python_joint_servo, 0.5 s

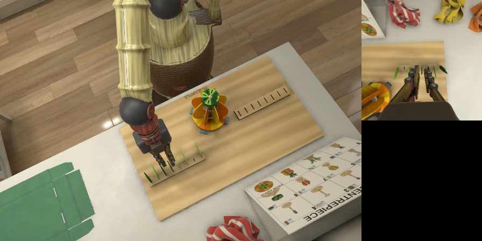R joints 11 -1 29 100 15 38 -41, 589 -69 156, 27 10 -96, 33 -94 -1, 13. Torso joints 137. Camera 780 29 1028, -34 -4 -94, 12 99 -8
arm.servo_j([0.200, -0.014, 0.511, 1.745, 0.255, 0.663, -0.722])
arm.gripper.move(0.013)
torso.move(0.137)

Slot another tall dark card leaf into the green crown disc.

arm.servo_j([0.200, 0.030, 0.593, 1.762, 0.322, 0.514, -0.801])
